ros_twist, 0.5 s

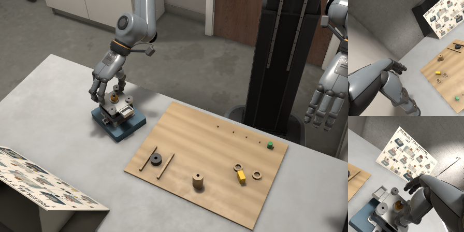R 427 -538 134, 14 -8 -99, 85 -49 16, 72, tips 17 0 124, 27 88 125, 6 90 125, -13 40 67. L 522 60 315, 0 0 -100, -93 36 0, 96, tips 17 13 122, 29 -106 123, 6 -107 125, -18 -107 121. Base. Camera 1204 -132 1038, -62 -16 -77, -21 98 -3

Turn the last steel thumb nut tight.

right_twist: {linear: {x: -0.049, y: 0.003, z: 0.022}, angular: {x: 0.09, y: 0.16, z: 0.00}}
right_gripper: {position: 0.053}
right_thumb: {thumb_x: 0.000, thumb_y: 0.011, thumb_z: 0.000}
right_index: {index_x: -0.001, index_y: -0.016, index_z: -0.002}
right_middle: {middle_x: 0.000, middle_y: -0.016, middle_z: -0.002}
right_ring: {ring_x: 0.000, ring_y: 0.000, ring_z: 0.000}
left_twist: {linear: {x: 0.000, y: 0.000, z: 0.000}, angular: {x: 0.00, y: 0.00, z: 0.00}}
left_gripper: {position: 0.096}
left_thumb: {thumb_x: 0.000, thumb_y: 0.000, thumb_z: 0.000}
left_index: {index_x: 0.000, index_y: 0.000, index_z: 0.000}
left_middle: {middle_x: 0.000, middle_y: 0.000, middle_z: 0.000}
left_ring: {ring_x: 0.000, ring_y: 0.000, ring_z: 0.000}
cmd_vel: {linear: {x: 0.000, y: 0.000}, angular: {z: 0.000}}
